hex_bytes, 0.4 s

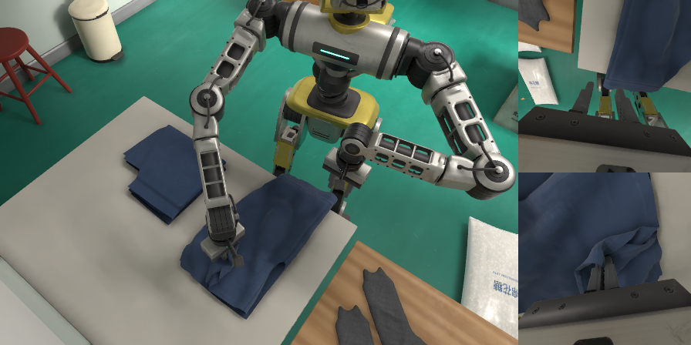R -75 1019 422, 0 100 0, -73 0 -68, 3. L 238 896 566, 0 100 -1, -80 1 60, 40. Base. Camera 1052, 2 82 57, 100 -2 0

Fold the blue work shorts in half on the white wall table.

7988756A477781D6F7F3F800800800800800800A40800800800
